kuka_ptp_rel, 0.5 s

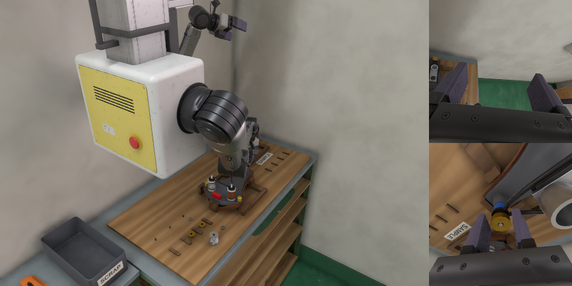R joints 32 -15 -19 57 -2 -92 141, 553 7 151, 0 0 -100, -88 47 0, 36. L joints 59 13 -17 109 34 -90 43, 624 128 691, 82 -42 -39, -20 -85 49, 94. Torso joints 634. Base. Camera -518 -653 972, 68 53 -51, 61 -79 -1

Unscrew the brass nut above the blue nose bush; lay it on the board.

R: PTP_REL {A1 -0.03, A2 -0.04, A3 -0.04, A4 0.03, A5 -0.01, A6 -0.02, A7 0.06}
R: GRIP(15.8)
